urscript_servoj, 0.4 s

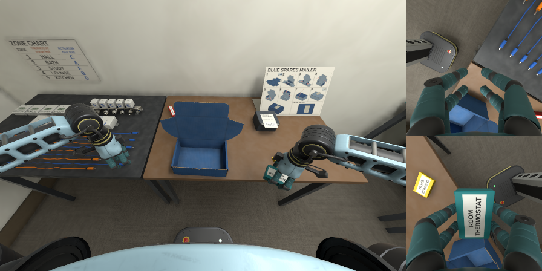R joints 106 83 -122 137 -101 77 85, 324 -280 976, 0 0 -100, -86 50 0, 52, tips 19 -34 131, 19 35 131, -19 34 131, -19 -34 131. L joints 70 80 -79 123 -97 85 73, 380 319 994, -1 0 -100, 87 50 0, 22, tips 19 19 131, 19 -19 131, -19 -19 131, -19 19 131. Torso joints 778. Base. Head 0 52. Camera 126 2 1472, 62 0 -78, 0 -100 0
servoj([1.8463, 1.4523, -2.1299, 2.3898, -1.7614, 1.3520, 1.4755]) # right
rq_move(136) # right
set_thumb([0.019, -0.034, 0.131]) # right
set_index([0.019, 0.035, 0.131]) # right
set_middle([-0.019, 0.034, 0.131]) # right
set_ring([-0.019, -0.034, 0.131]) # right
servoj([1.2208, 1.4045, -1.3736, 2.1519, -1.6999, 1.4873, 1.2694]) # left
rq_move(205) # left
set_thumb([0.019, 0.019, 0.131]) # left
set_index([0.019, -0.019, 0.131]) # left
set_middle([-0.019, -0.019, 0.131]) # left
set_ring([-0.019, 0.019, 0.131]) # left
set_torso([0.778])
set_base([0.000, 0.000, 0.0000])
set_head([0.0020, 0.9018])

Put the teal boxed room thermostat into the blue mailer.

servoj([1.8457, 1.4512, -2.1301, 2.3821, -1.7582, 1.3500, 1.4685]) # right
rq_move(170) # right
set_thumb([0.019, -0.021, 0.128]) # right
set_index([0.019, 0.015, 0.126]) # right
set_middle([-0.019, 0.014, 0.126]) # right
set_ring([-0.019, -0.014, 0.126]) # right
servoj([1.2215, 1.3959, -1.3736, 2.1472, -1.7012, 1.4909, 1.2727]) # left
rq_move(204) # left
set_middle([-0.019, -0.020, 0.131]) # left
set_ring([-0.019, 0.020, 0.131]) # left
set_base([-0.044, 0.047, -0.0547])
